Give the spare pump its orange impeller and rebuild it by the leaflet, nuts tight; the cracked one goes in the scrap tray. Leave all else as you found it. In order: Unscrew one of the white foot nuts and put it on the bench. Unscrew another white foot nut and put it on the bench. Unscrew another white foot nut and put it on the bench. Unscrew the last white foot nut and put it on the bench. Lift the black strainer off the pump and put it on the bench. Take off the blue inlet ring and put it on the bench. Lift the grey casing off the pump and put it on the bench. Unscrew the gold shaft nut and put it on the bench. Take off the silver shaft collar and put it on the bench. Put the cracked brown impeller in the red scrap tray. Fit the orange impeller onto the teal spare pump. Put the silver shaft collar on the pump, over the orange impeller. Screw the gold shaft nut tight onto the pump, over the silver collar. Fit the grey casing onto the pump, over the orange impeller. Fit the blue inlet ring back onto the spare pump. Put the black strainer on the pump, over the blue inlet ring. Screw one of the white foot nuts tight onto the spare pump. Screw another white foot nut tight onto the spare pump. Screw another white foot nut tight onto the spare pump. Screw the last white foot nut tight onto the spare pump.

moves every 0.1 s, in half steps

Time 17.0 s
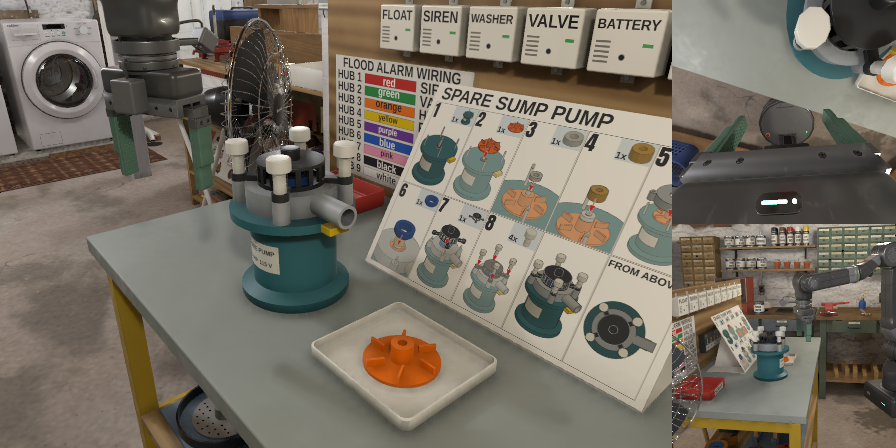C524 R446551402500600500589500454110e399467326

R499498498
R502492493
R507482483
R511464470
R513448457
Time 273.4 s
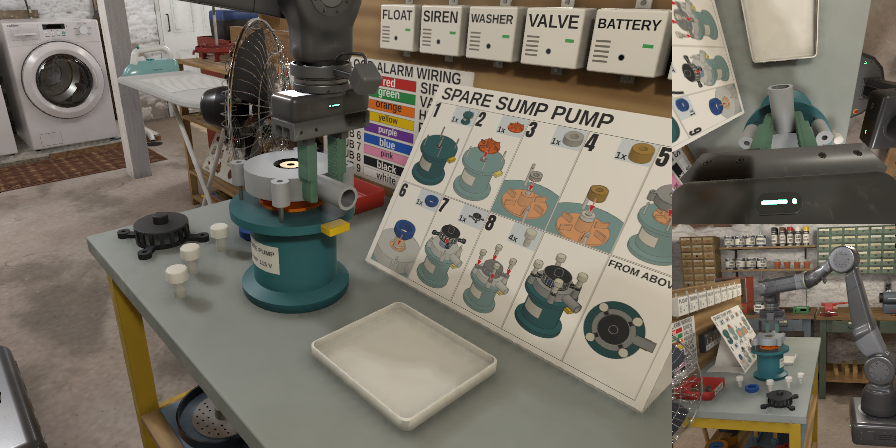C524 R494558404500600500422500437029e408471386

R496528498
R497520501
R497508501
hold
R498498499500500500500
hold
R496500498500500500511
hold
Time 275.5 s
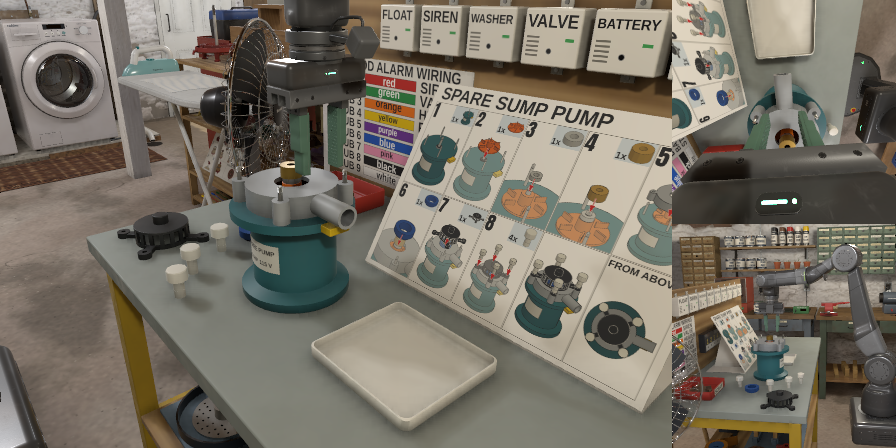C524 R492547407500600500423500436040e404469385

R450482583500478500500
R439494602500472500500
R435502609500472500500
R434518611500472500500
R437536605500472500500
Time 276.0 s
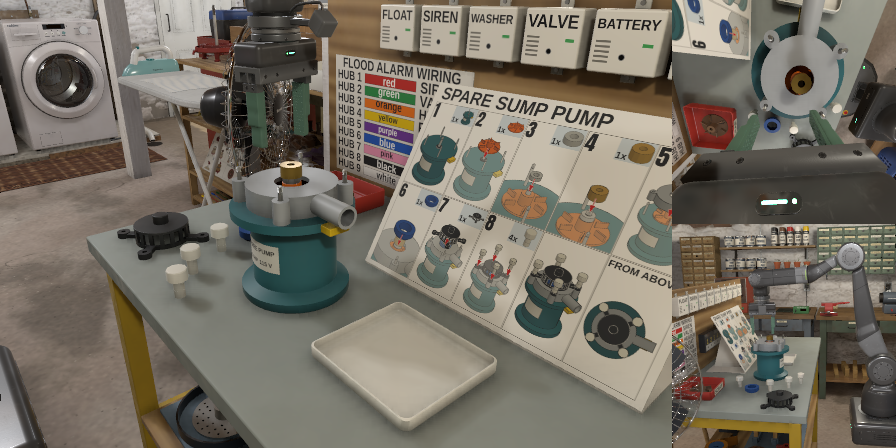C524 R477547433500600500441500419072e397468391

R446564592502476501500
R454588578502480501500
R459602567502482501500
R466608559502484501500
R471600546500488500500
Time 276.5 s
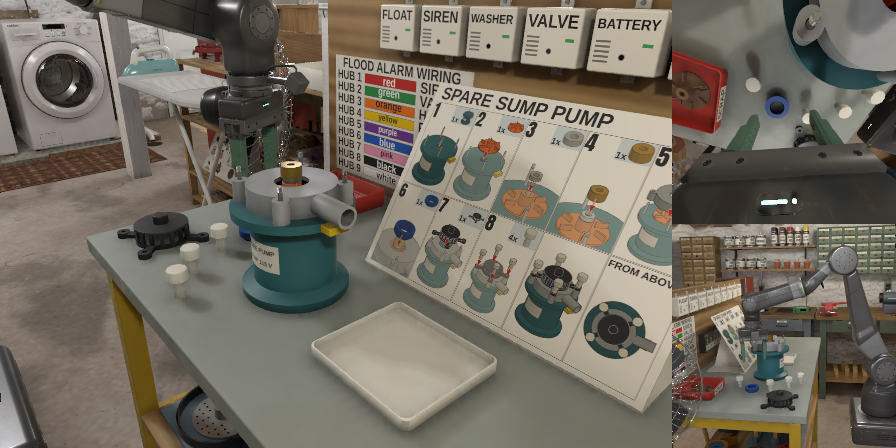C524 R465570454500600500458500409072e399472403

R477588534500490500500
R487568518
R495550506503498499500
R498526499
hold
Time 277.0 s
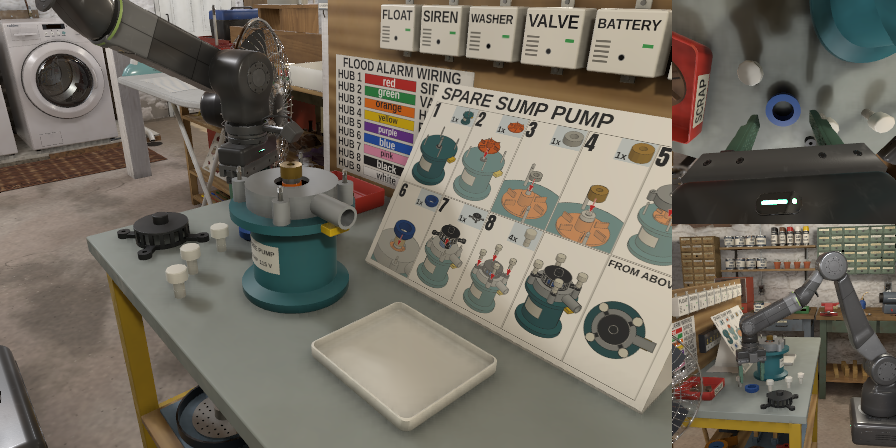C524 R462587460500600500462500408072e403476411

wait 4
R501498498
hold
hold
hold
R498516499
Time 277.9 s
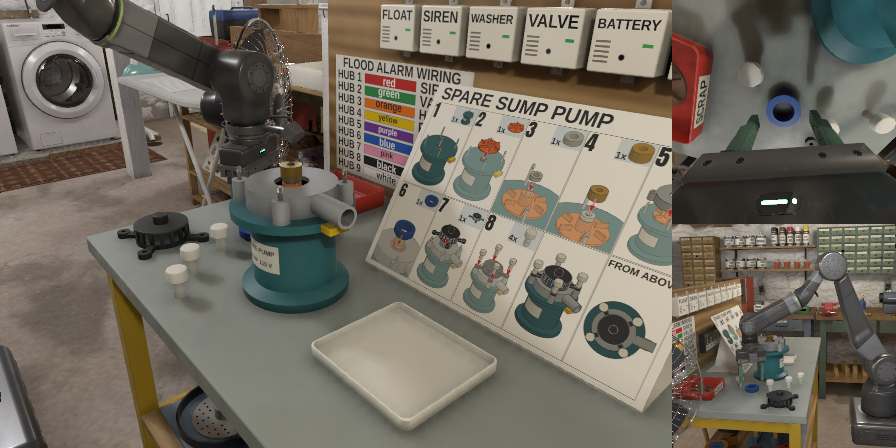C524 R462587460500600500462500408072e403476411

R500532500
R500538500
R499534497
R499520497
hold
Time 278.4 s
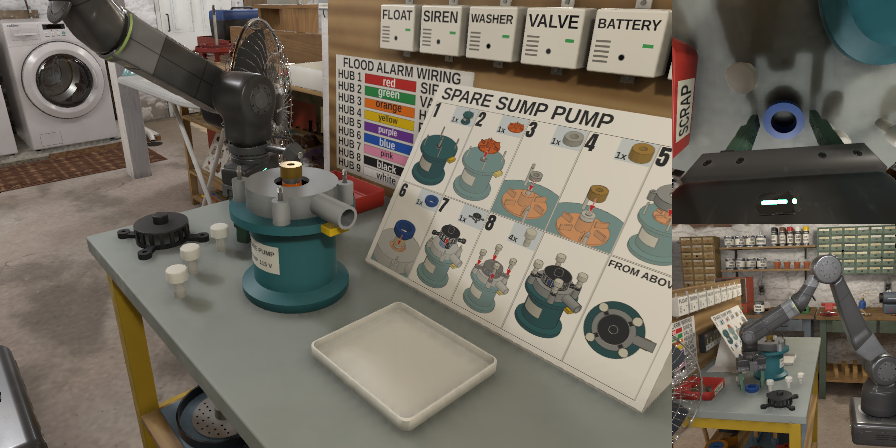C524 R462595460500600500462500408072e406479414

hold
R498498499500500500460
R498498499500500500460
R498498499500500500460
hold
R500498500500500500460
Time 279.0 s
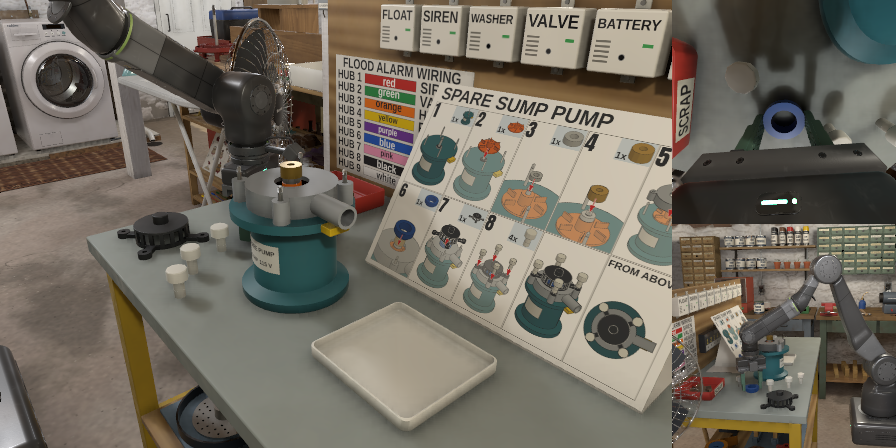C524 R462595460500600500462500408056e406479414

R501498498500500500490
R499498497500500500490
R499498497500500500490
R498498499
hold
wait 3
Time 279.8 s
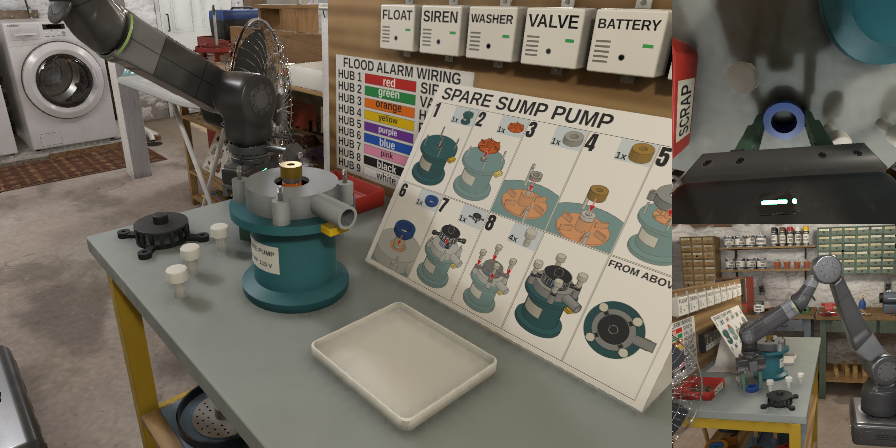C524 R462595460500600500462500408055e406479414

R499480497
R499458497
R501438494
R503426488
R513408473500502500500
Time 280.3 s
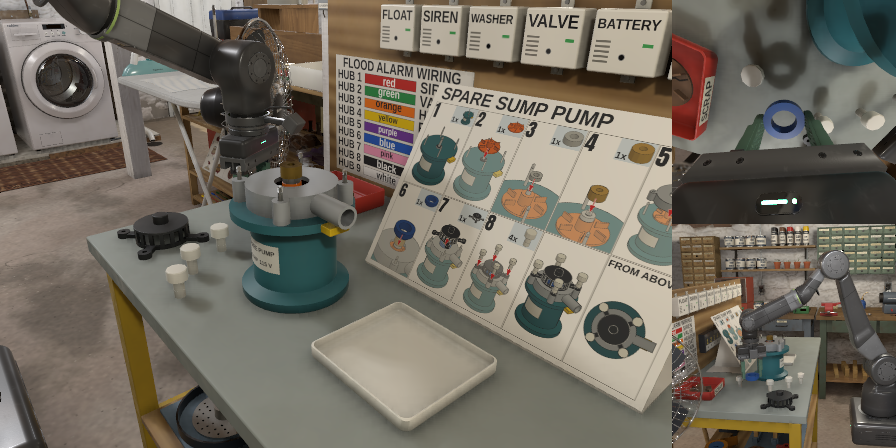C524 R463581458500600500462500408055e402475409

R520394458500504500500
R525386448500504500500
R526388439500504500500
R532394431500506500500
R537406422500508500500
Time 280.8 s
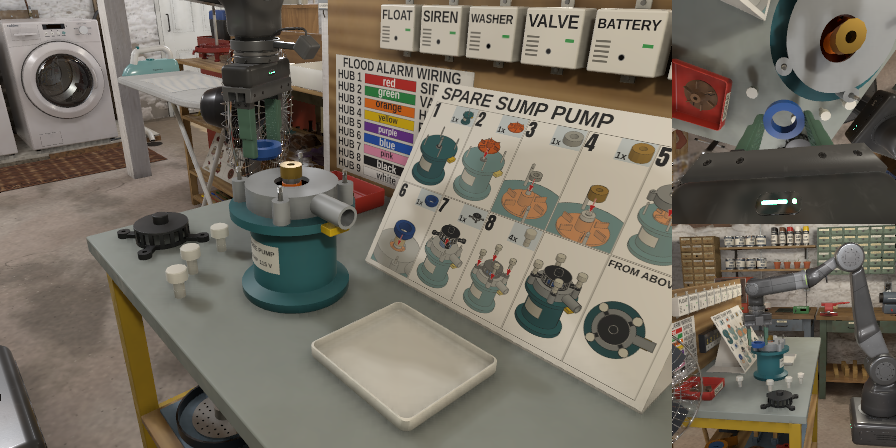C524 R471551442500600501457501410055e396469394

R544434408497508501500
R548462399497508501500
R545482409500508500500
R535494426500506500500
R522508453498504499500
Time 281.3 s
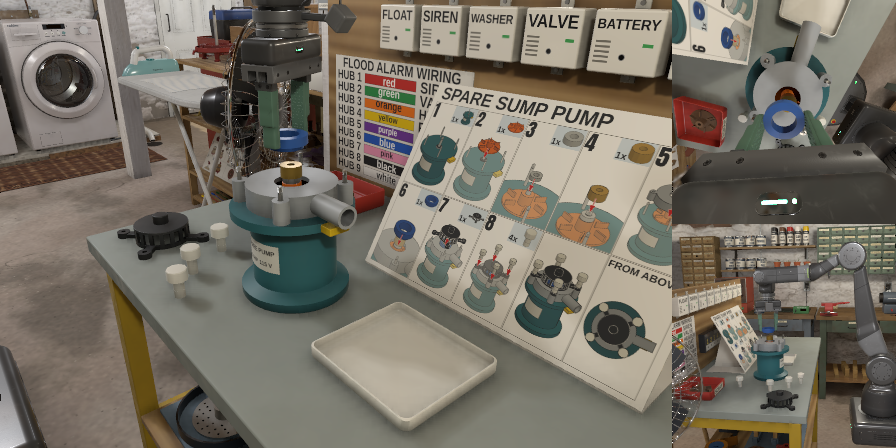C524 R482544420499600501451500413055e397468387

R511518476
R502516492
R499508497
R498502499
hold
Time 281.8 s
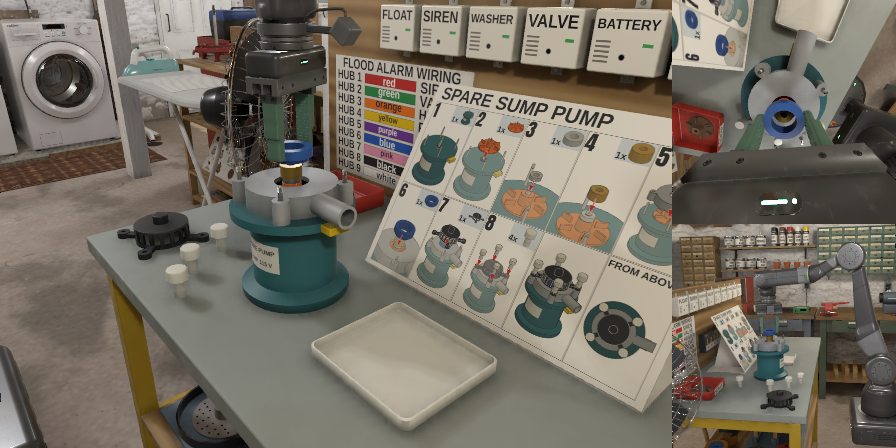C524 R483547418500600500451500413055e399468386

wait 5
R496500500
hold
hold
R498498499
R498500499
R498508499
R498516499
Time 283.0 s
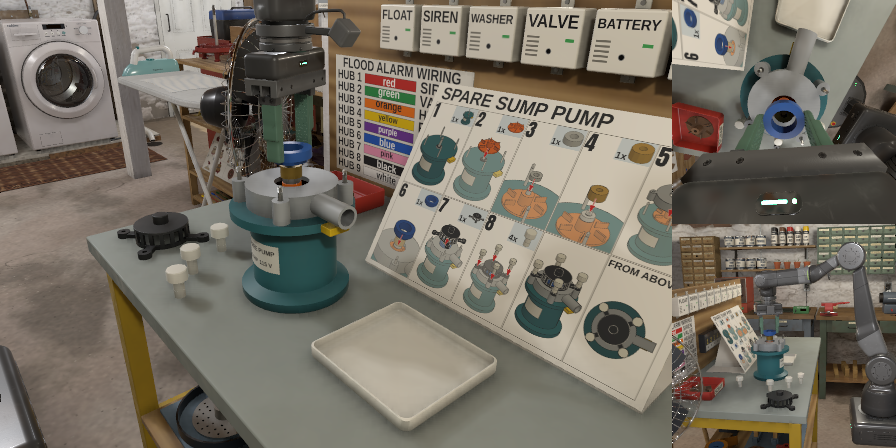C524 R483548418500600500451500413055e399468386

R498522499
R498522499
R498520499
R498520499
R498518499
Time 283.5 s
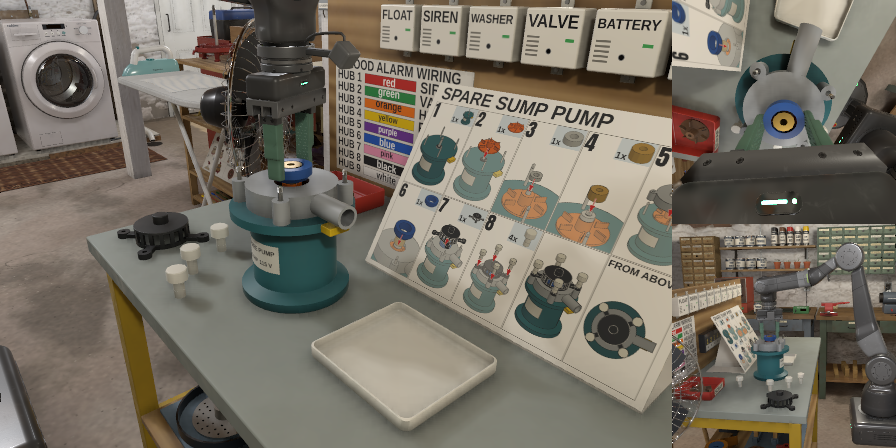C524 R483554418500600500451500413055e400468387

R498514499
R498508499
hold
hold
R498500499500500500512
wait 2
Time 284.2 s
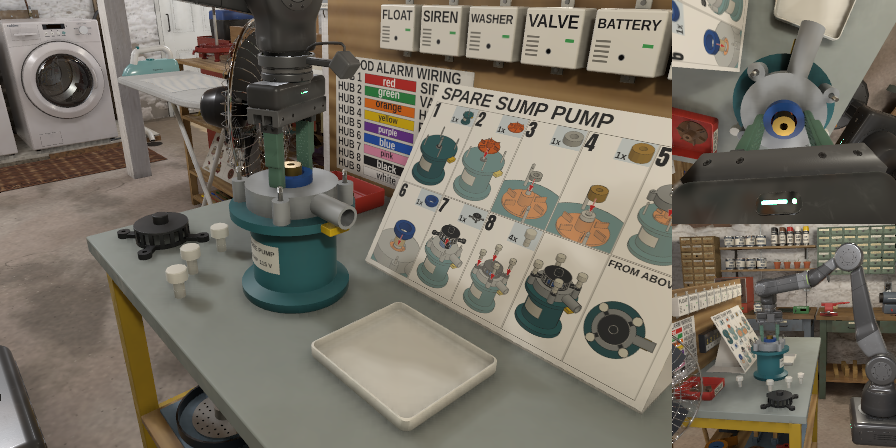C524 R483556418500600500451500413055e400469388

hold
hold
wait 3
R498480499
R496460500
R492448503
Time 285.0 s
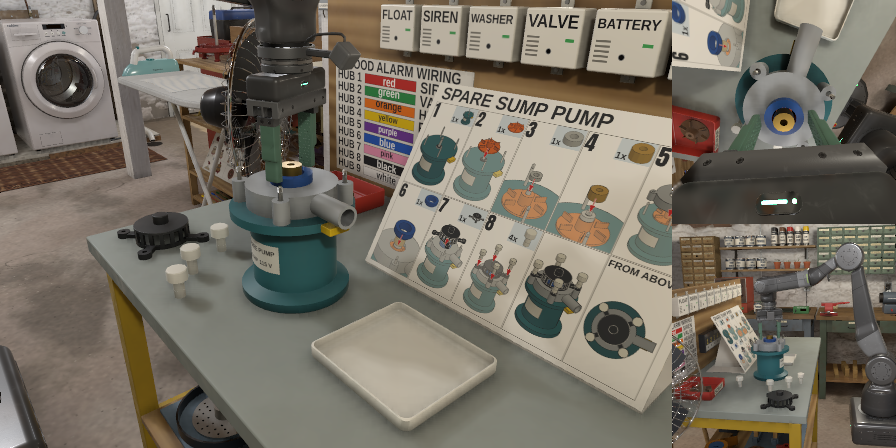C524 R483552418500600500451500413067e399468387

R482450509500500500473
R456468528
R428490545
R409508557
R402524562
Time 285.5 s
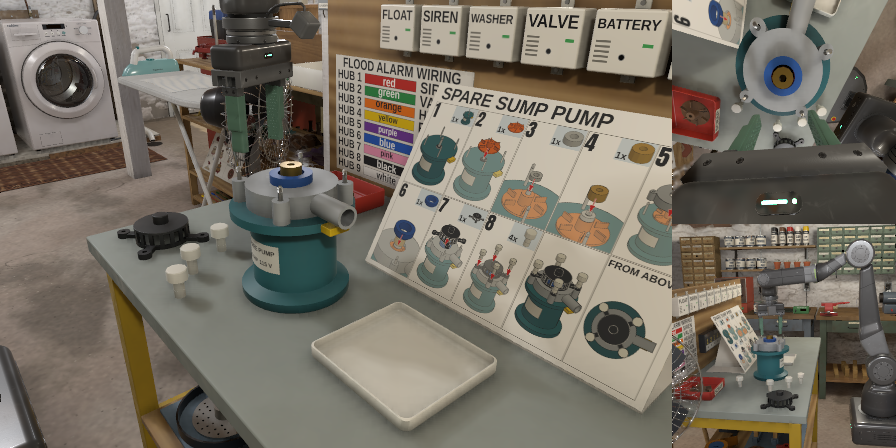C524 R469547427500600500451500413067e390466385

R402542562
R407558560
R411566557
R412568556
R412570556
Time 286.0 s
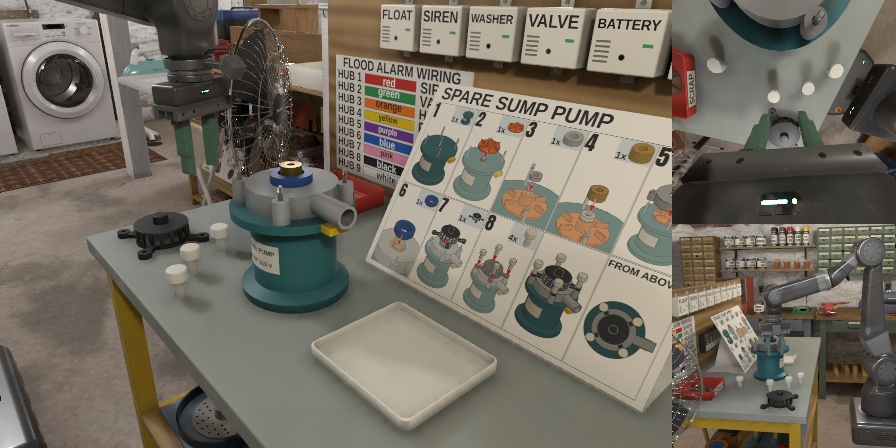C524 R444562443500600499451499413040e383465386

R414570556
R418566552
R427558547
R445544536
R465530523
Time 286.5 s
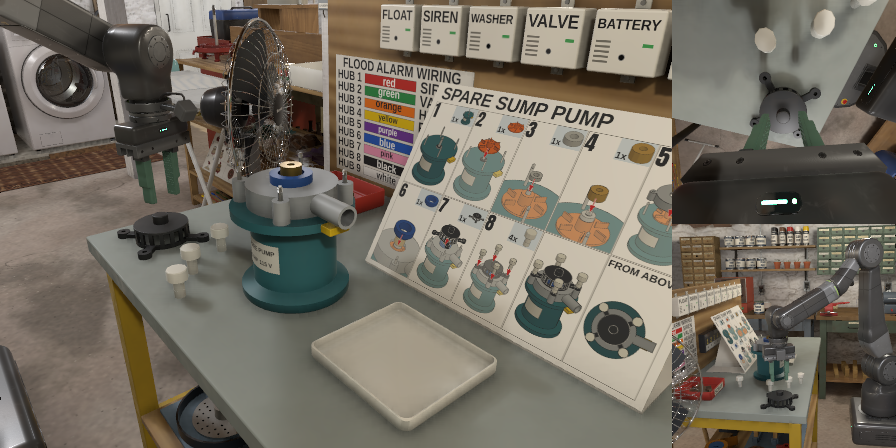C524 R424578456500600499451500413040e381466394

R482514509
hold
R500500500
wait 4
R501500498
hold
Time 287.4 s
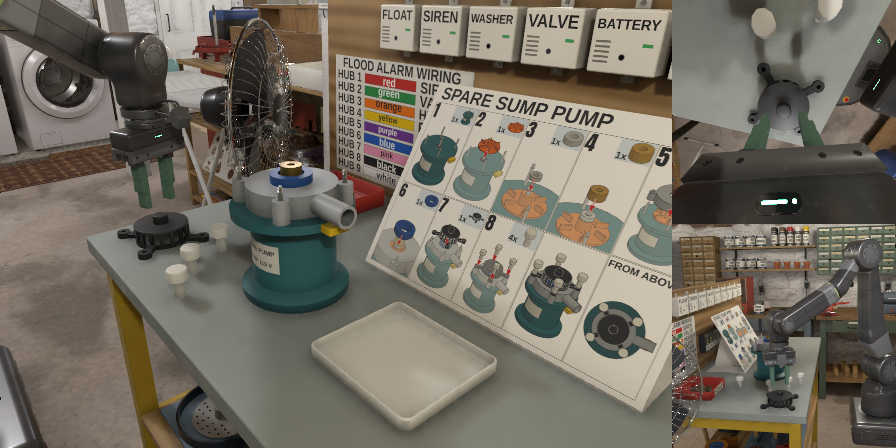C524 R422580458500600500451500413040e381467395

hold
hold
R500516500
R500534500
R499542502
R498536499
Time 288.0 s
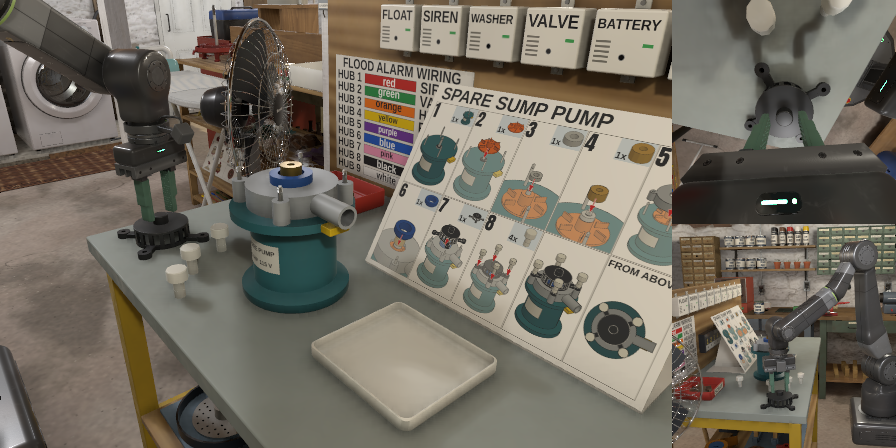C524 R422587458500600500451499413040e383468399

R499520497
hold
hold
R500500500501500498460
hold
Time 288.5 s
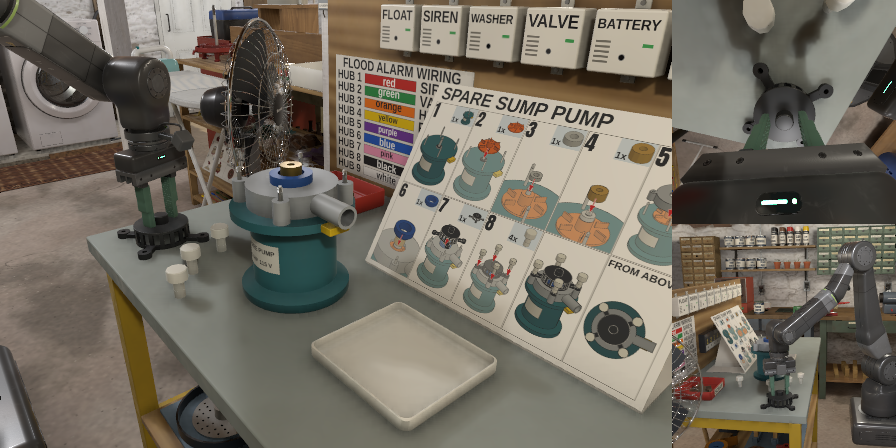C524 R422589458500600500451500413040e383468401

R499500497500500500500
hold
hold
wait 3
R501478498
R504454497
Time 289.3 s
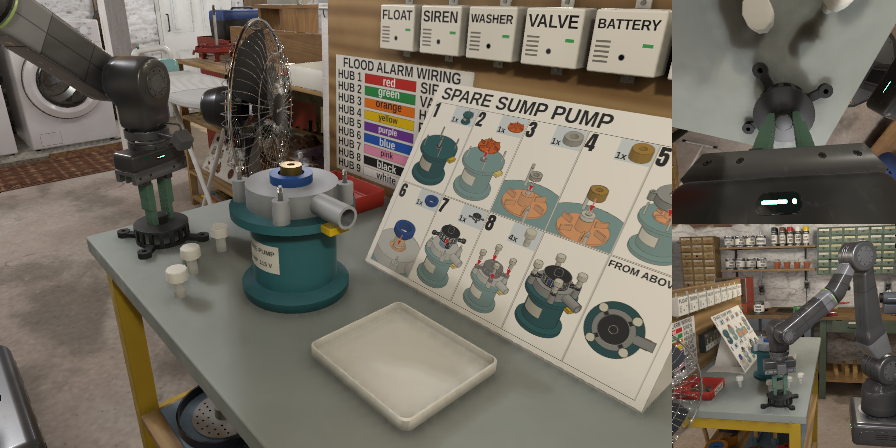C524 R422587458500600500451500413024e383468400

R513432491
R526418482
R547406467
R566402454
R578406446
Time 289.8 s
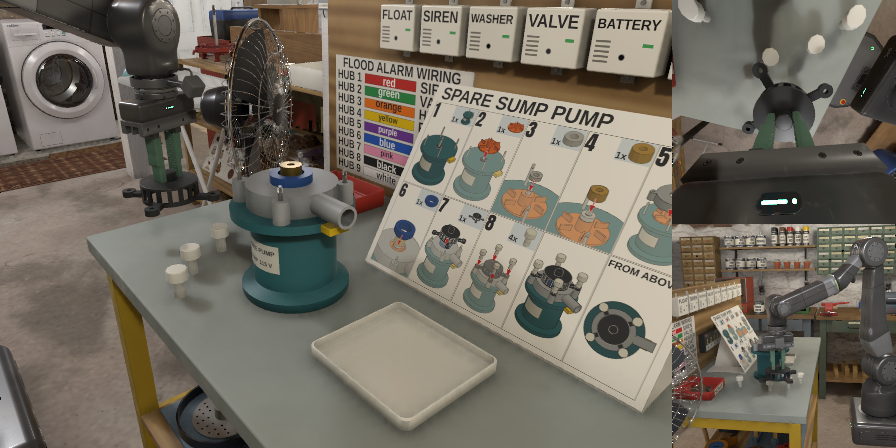C524 R432565452500600501451500413024e380465387

R584410444
R585410443
R586412444
R591422439
R597438435
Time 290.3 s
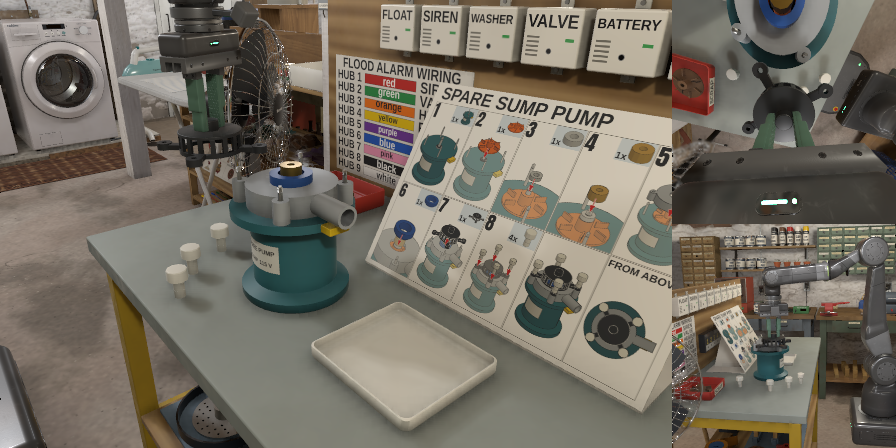C524 R455542436500600501451500413024e382464382

R603464432
R606486431
R593500438
R575506449
R548514469
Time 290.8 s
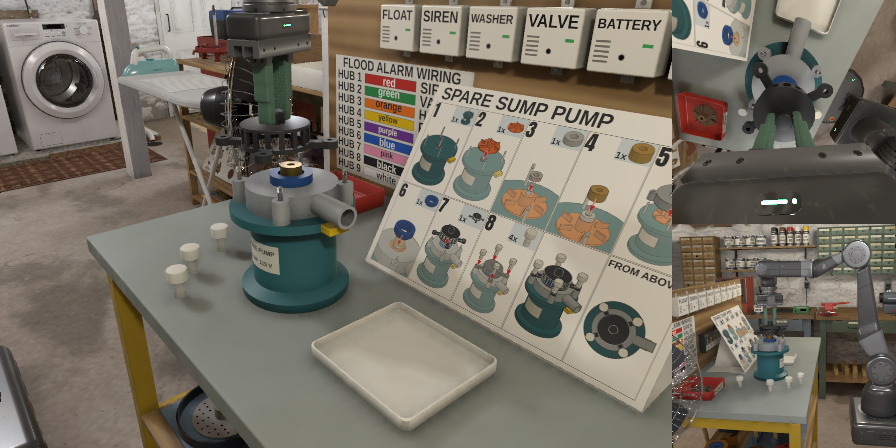C524 R480537420500600500451500413024e395467385

R523522484
R507518494
R501510498
hold
hold
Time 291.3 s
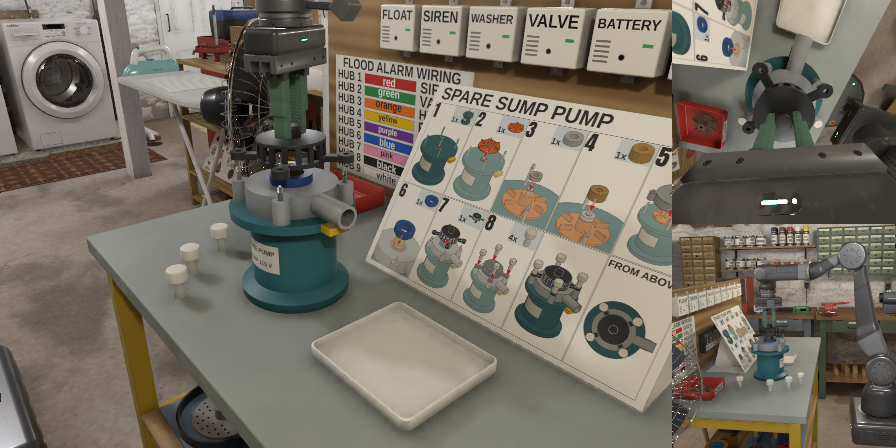C524 R483541418500600500451500413024e398468386

hold
hold
hold
R496498500
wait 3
R498510499
R497518501
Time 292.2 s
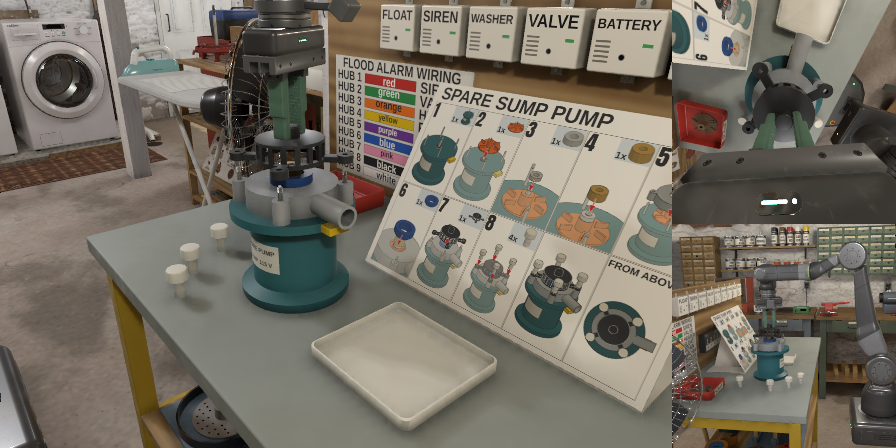C524 R483542418500600500451500413024e397467386

R497522501
R498520499
R498520499
R498520499
R498512499
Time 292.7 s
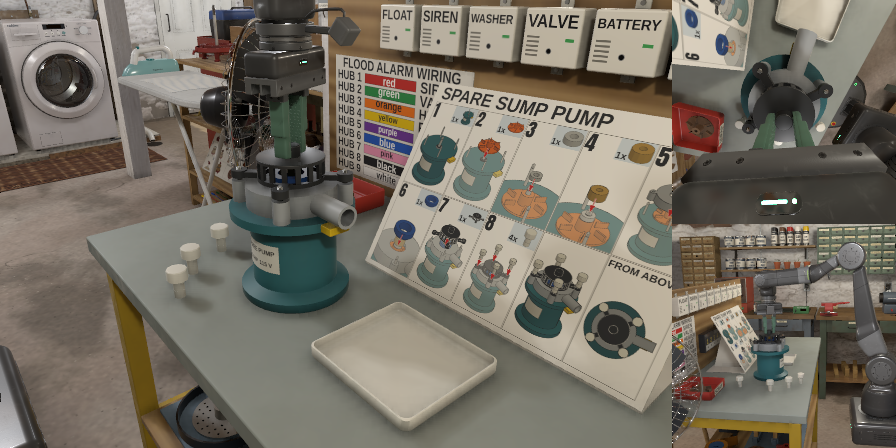C524 R483548418500600500451500413024e399468386

R496504498
hold
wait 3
R498500499500500500511
hold
hold
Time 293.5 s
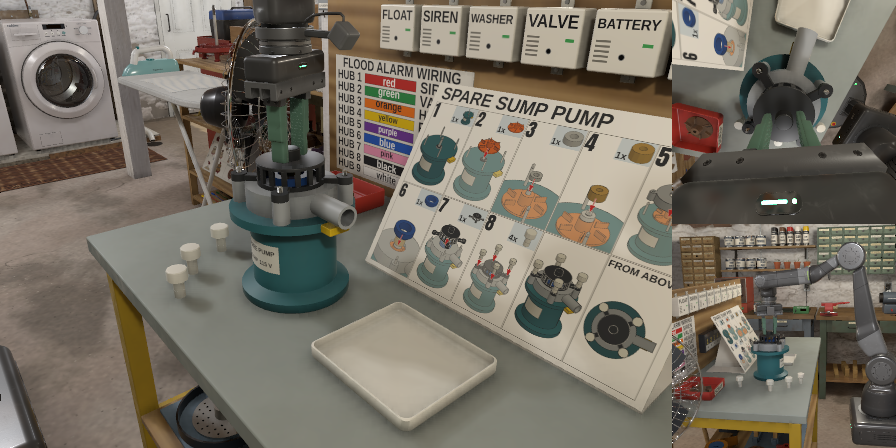C524 R483549418500600500451500413035e398468386

hold
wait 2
R498482499
R499464502500498500500
R498456514500492500500
R495462533500484500509
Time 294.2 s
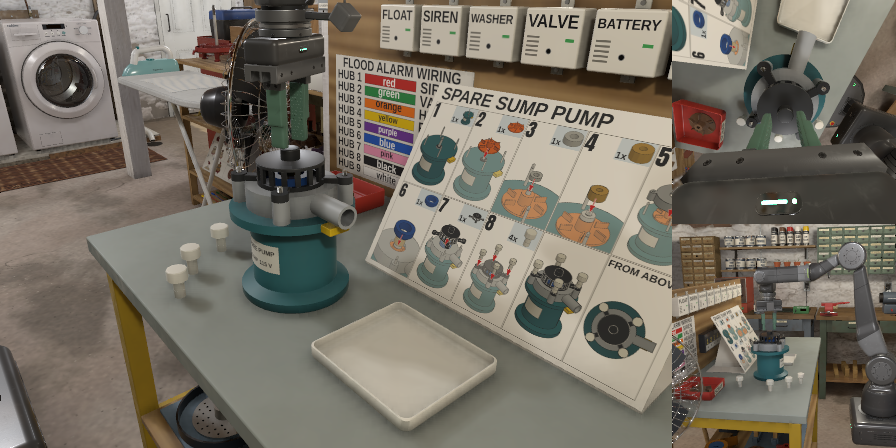C524 R483543419500600500453500412035e398468386

R493478565500470500500
R492498591500458500500
R492518607500450500500
R491536608500448500500
R490558595502454501500
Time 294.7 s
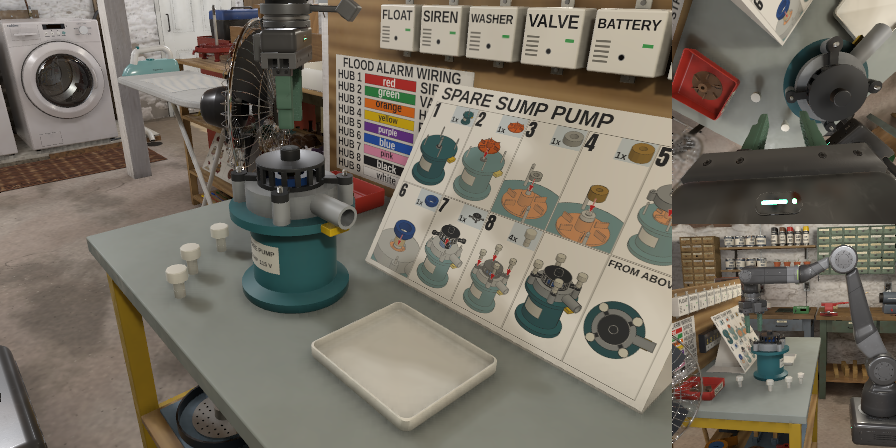C524 R481544443500600499490499400044e402471397

R493578576502464501500
R496596556503474499500
R496606540501480498500
R496604531500484500500
R497592525500488500500
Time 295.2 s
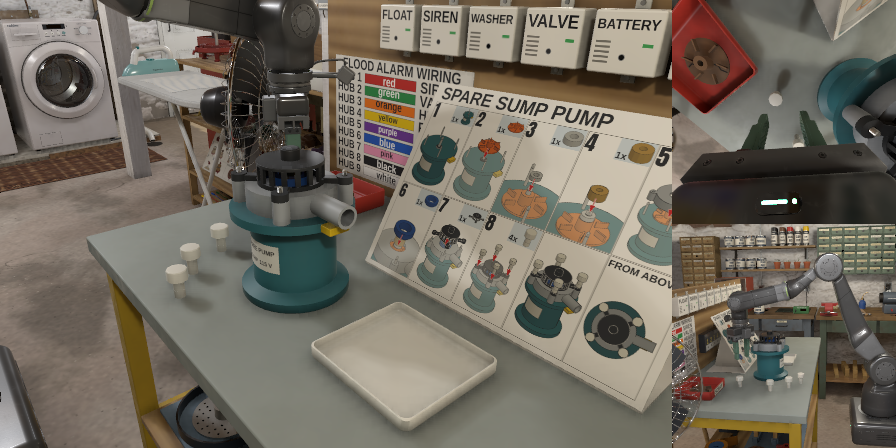C524 R480570458500600499515499401044e409478409

R496568518503490499500
R497544512503494499500
R497520505
hold
hold
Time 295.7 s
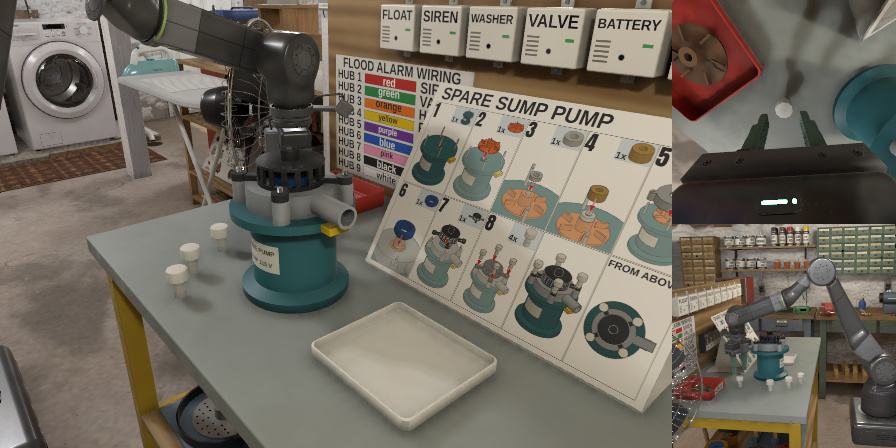C524 R480581462500600500520500402044e412481413

R499498497
hold
R499498497500498500500
R501504498
R502516501
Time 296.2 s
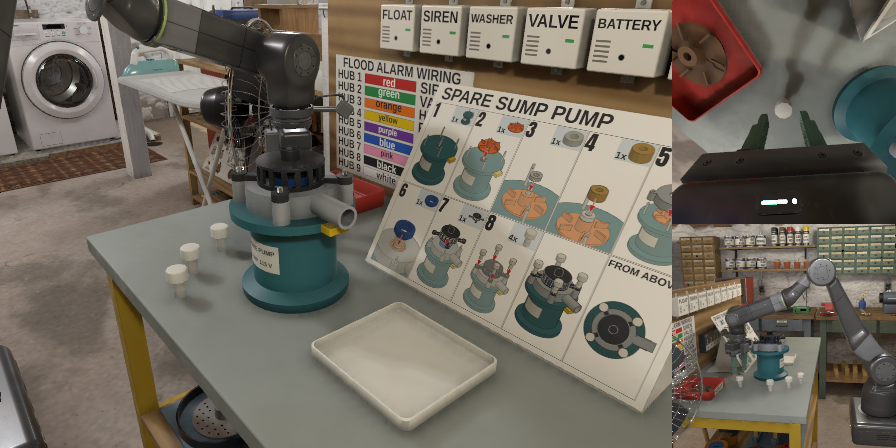C524 R480581462500600500521500402044e412481413

R502528501
R500532500
R499530497
R499526497
R499518497
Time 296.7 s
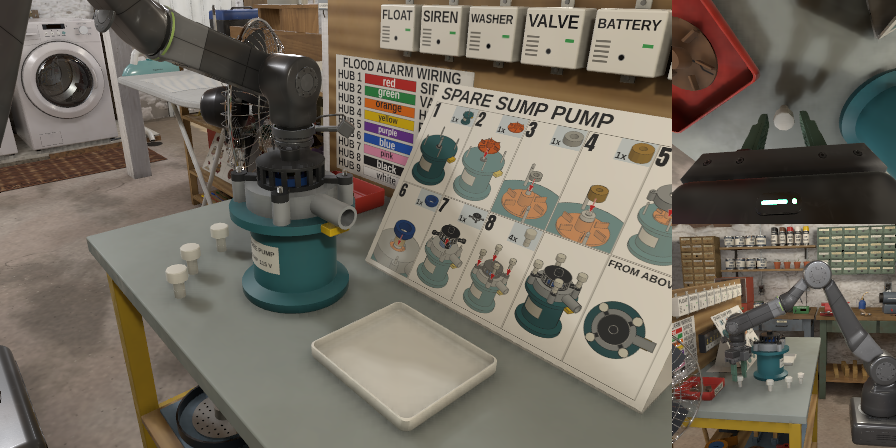C524 R480590462500600500521500402044e415483416

R500508500
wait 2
R498498499500500500460
R498498499500500500460
R499498497500500500460
hold
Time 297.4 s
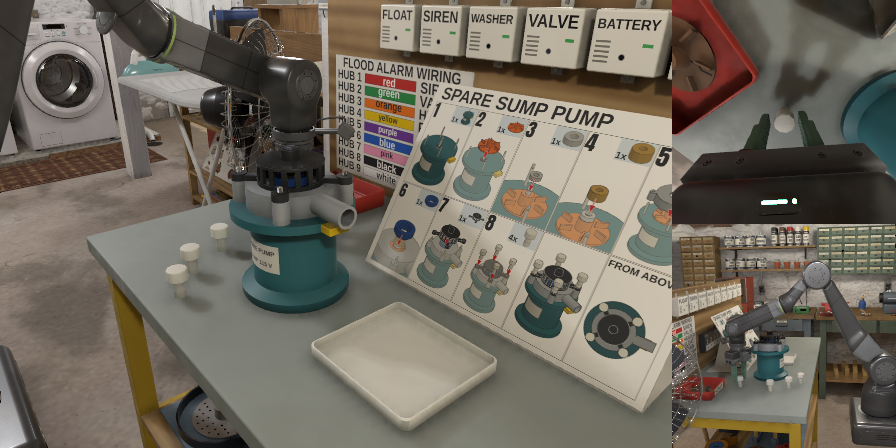C524 R480590462500600500521500402030e415484416

R499500497500500500460
R498500499
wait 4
R498480499500498500500
R497458496500492500500
R493436486501474498500
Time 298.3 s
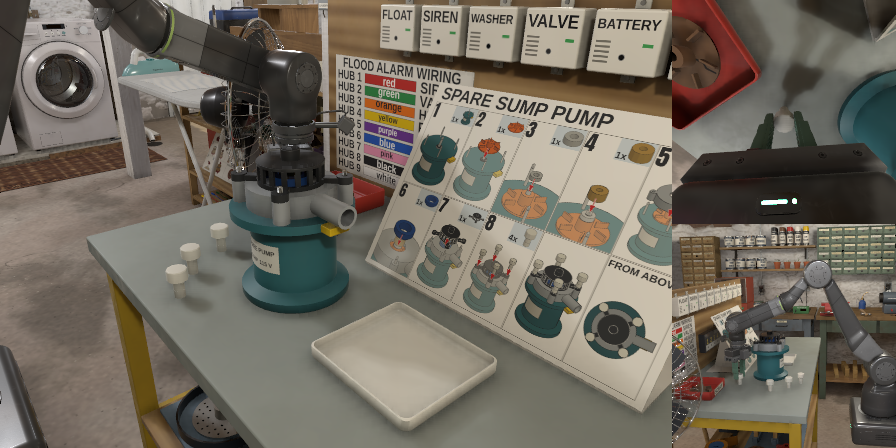C524 R480586462500600500523500403028e414482415

R491422476500454500500
R488408465500428500500
R485404457500408500500
R481408451500396500500
R481418451497392501500
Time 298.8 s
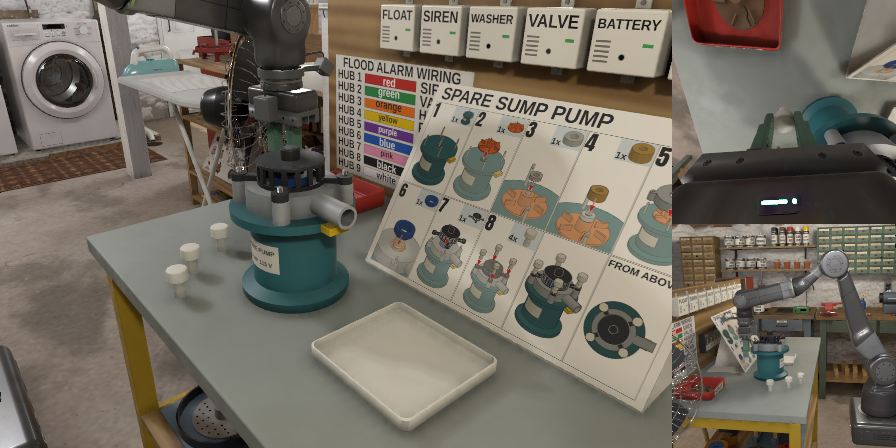C524 R477563452500600501581500441028e404473403

R481426451497390501500
R481430451500390500500
R479438450500390500500
R479448450500390500500
R481454451500390500500
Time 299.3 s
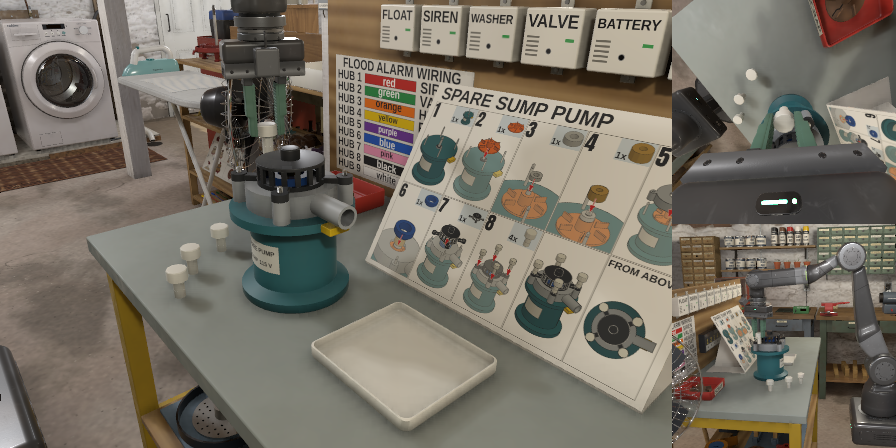C524 R472545439500600500592500539028e395468391

R481458451500390500500
R481464451498390499500
R481470451498390499500
R481480451500392500500
R482492454500398500500
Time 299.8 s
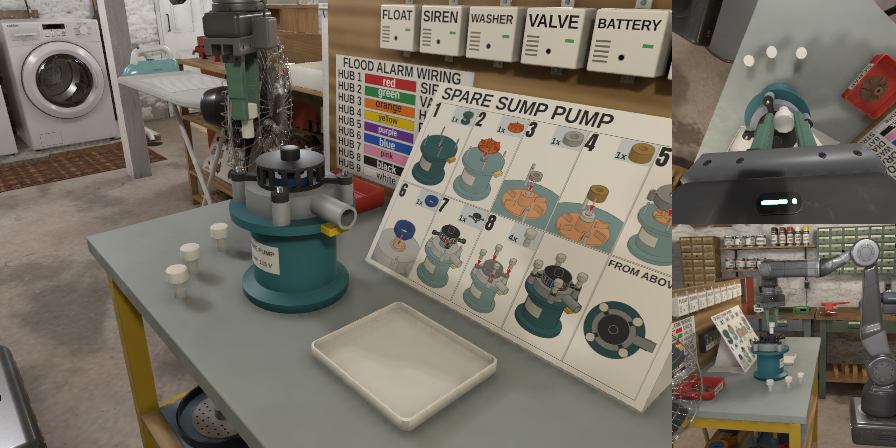C524 R467537426500600500515500599028e387465382

R487504463500416500500
R489514473500438500500
R494524484500464500500
R496524494500484500500
R498518499498494499500
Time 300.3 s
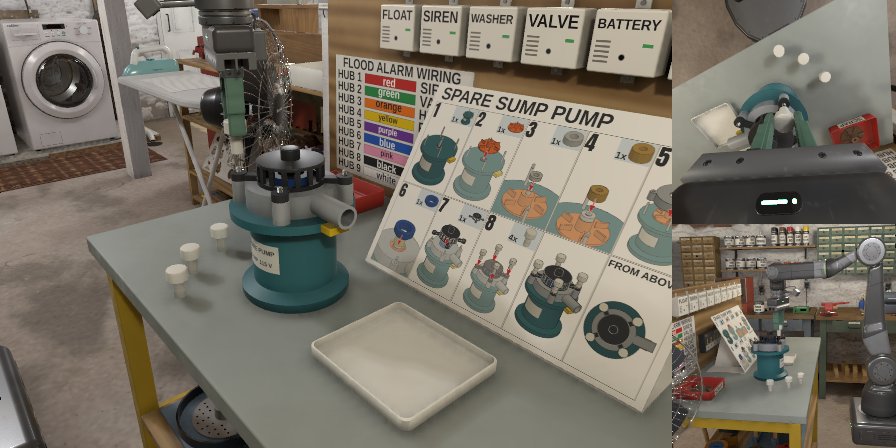C524 R465541420500600500466500594028e384464379

R498510499
R498504499500500500500
hold
hold
R498508499
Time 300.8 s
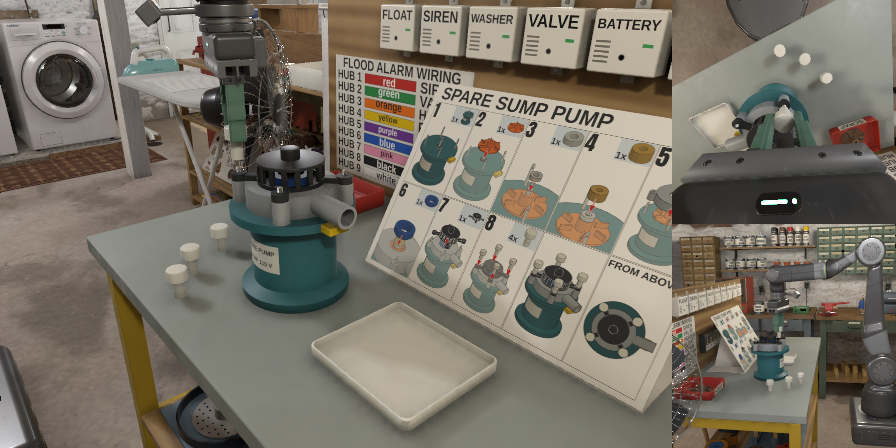C524 R465542420500600500465500594028e384464379

R498518499
R498520499
R498518499
hold
hold
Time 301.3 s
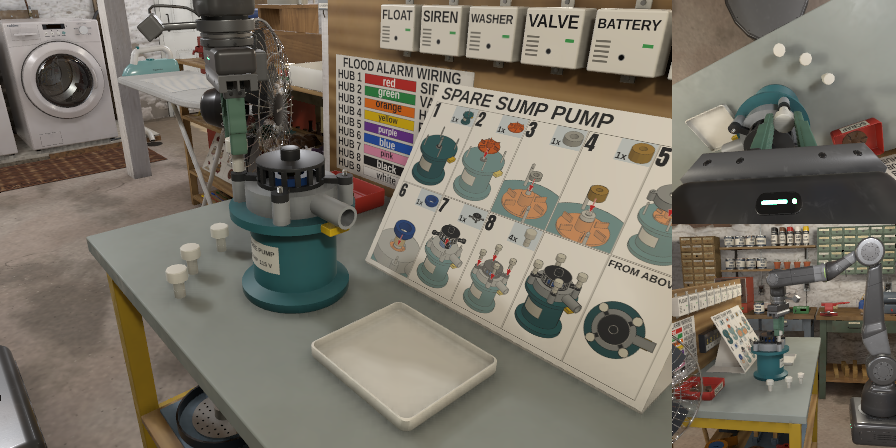C524 R465546420500600500465500594028e384464380

R498502499500546500500
R498502499500592500500
R498502499500610500500
R498502499500610500500
R498502499500612500500
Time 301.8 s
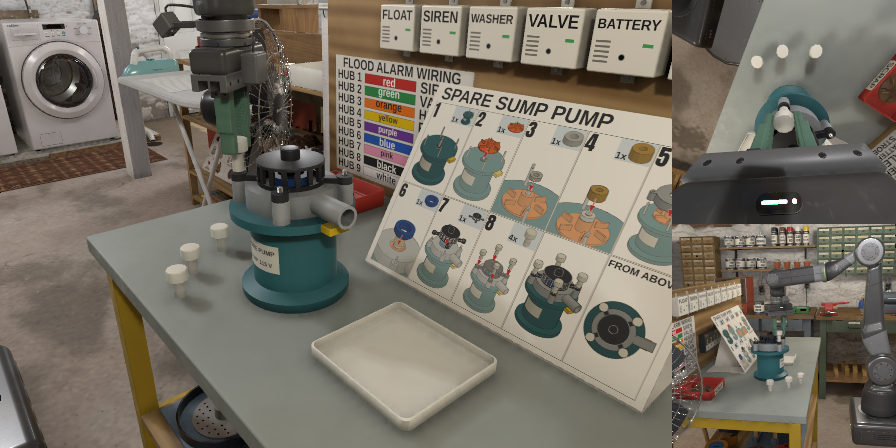C524 R465546420500600500537500593028e385464380

R498502499500612500500
R498502499500612500500
R498502499500612500500
R498502499500612500500
R499502497500612500500
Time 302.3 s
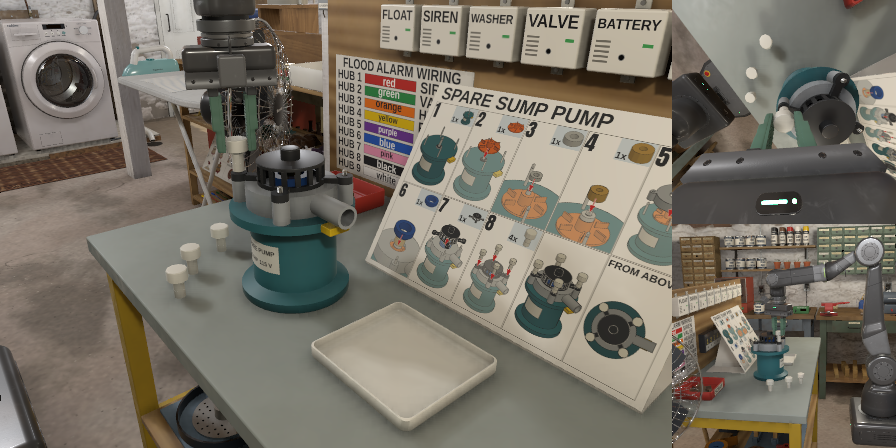C524 R465546420500600500597500526028e385465380

R499502497500612500500
R496502498500612500500
R496502498500612500500
R496502498500612500500
R496502498500612500500
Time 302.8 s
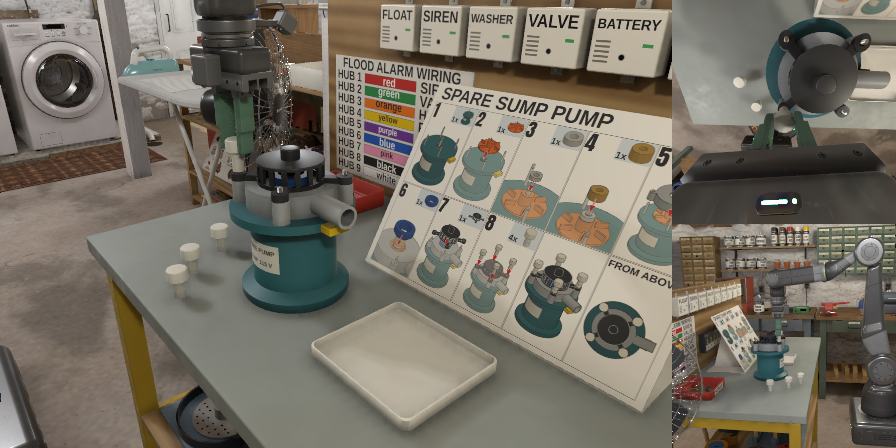C524 R465546420500600500564500423028e385465380

R496502498500612500500
R496502498500612500500
R496502498500612500500
R496502498500612500500
R496502498500612500500
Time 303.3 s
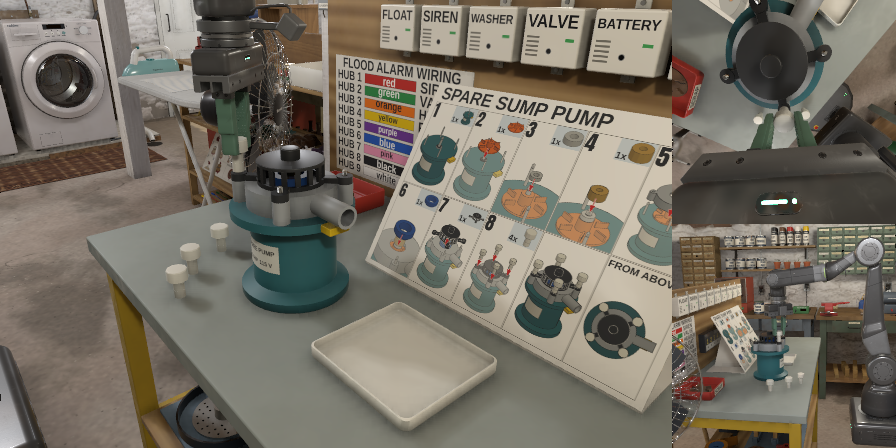C524 R465547420500600500467500406028e385464380

R496502498500612500500
R496502498500612500500
R496500498500612500500
R498500499500612500500
R498500499500612500500
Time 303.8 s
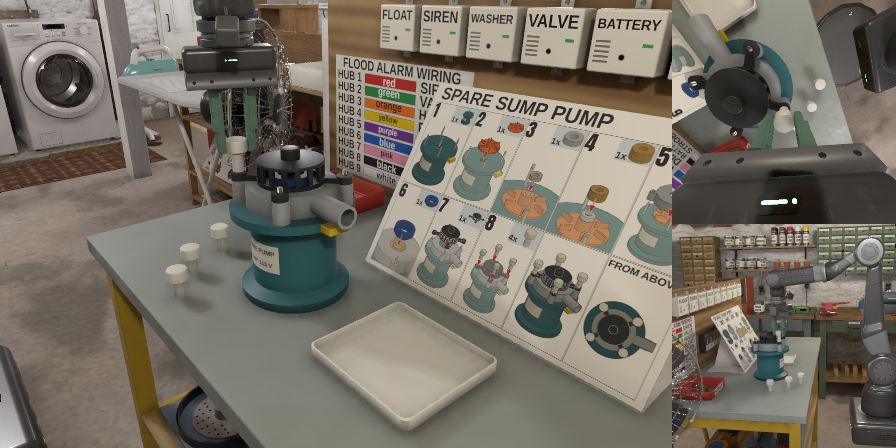C524 R465547420500600500402500481028e385465380

R498500499500612500500
R498500499500610500500
R498500499500602500510
R498500499500566500508
hold
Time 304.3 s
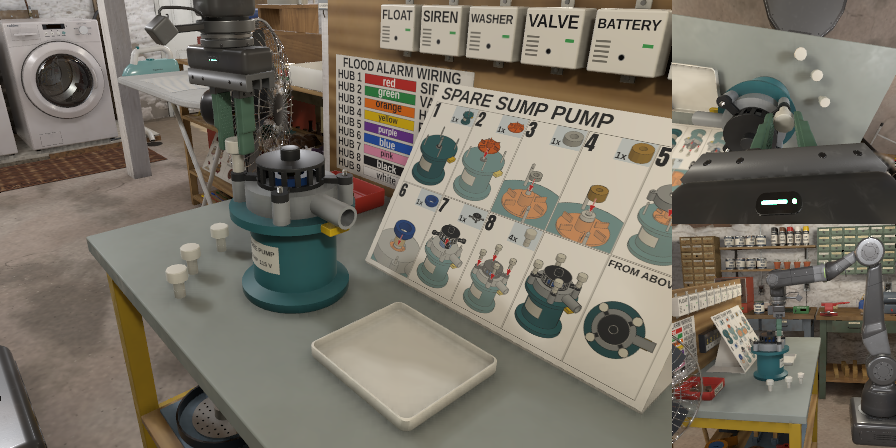C524 R465547420500600500424500565028e385465380

hold
hold
hold
R498500499500492500500
R498500499500454500500
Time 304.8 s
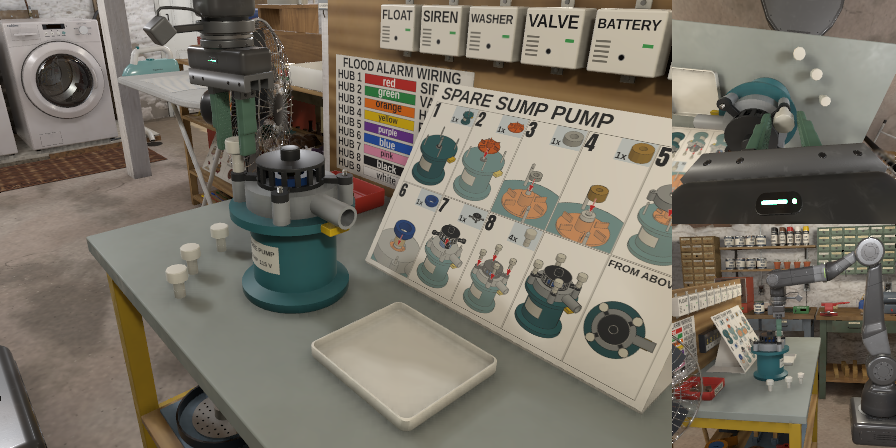C524 R465547420500600500423500564036e385465380

R500500500500414500500
R500498500500394500500
R498498499500390500500
R498498499500390500500
R498500499500390500500
